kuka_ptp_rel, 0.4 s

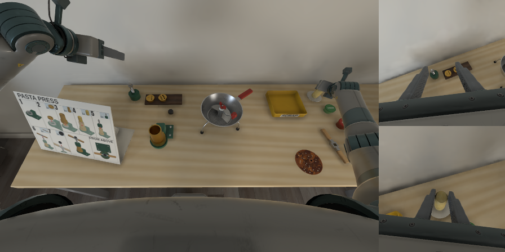R joints 36 43 -17 44 -148 33 17, 759 -756 74, 66 -37 -66, -49 -87 0, 34. L joints 54 57 -41 133 -127 86 47, 616 276 394, 69 -16 -70, -23 -97 0, 72. Torso joints 843. Base. Head 0 60. Camera 122 -1 751, 50 0 -87, 0 -100 0

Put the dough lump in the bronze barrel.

R: PTP_REL {A1 -1.24, A2 1.71, A3 0.68, A4 5.30, A5 -0.43, A6 3.36, A7 2.06}
R: GRIP(30.8)
L: PTP_REL {A1 -0.02, A2 0.04, A3 0.02, A4 0.06, A5 0.01, A6 -0.01, A7 0.03}
